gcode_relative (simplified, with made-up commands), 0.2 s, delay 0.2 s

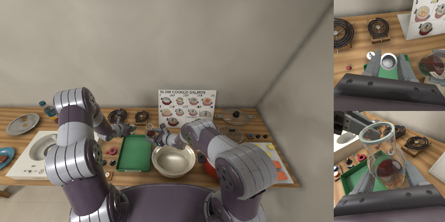R 465 98 165, 48 75 -46, 84 -54 0, 69. L 509 225 190, 66 -28 -70, -39 -92 0, 40. Base. Head 0 49. Camera 22 2 895, 66 0 -75, 0 -100 0

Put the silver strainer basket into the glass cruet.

T1 G91 G1 X0.0 Y0.0 Z0.0 A0.0 B0.0 C0.0 S58.6
T2 G91 G1 X-24.5 Y-21.4 Z34.2 A0.1 B0.3 C-3.3 S37.1
